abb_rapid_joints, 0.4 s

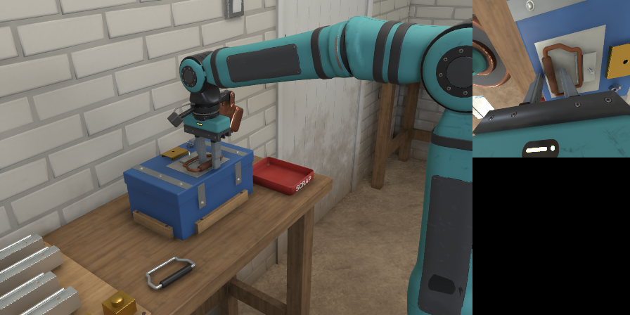R joints 0 -2 106 0 76 88, 629 -2 146, 0 0 -100, 100 3 0, 34. Camera -47 669 603, 60 -68 -43, -76 -64 -4
MoveAbsJ [0.1,-2.3,105.8,-0.2,76.1,88.2], vmax, fine, tool0;
g_MoveTo 34.4;

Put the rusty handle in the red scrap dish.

MoveAbsJ [0.3,-2.3,105.8,0.3,76.2,87.8], vmax, fine, tool0;
g_MoveTo 0.4;
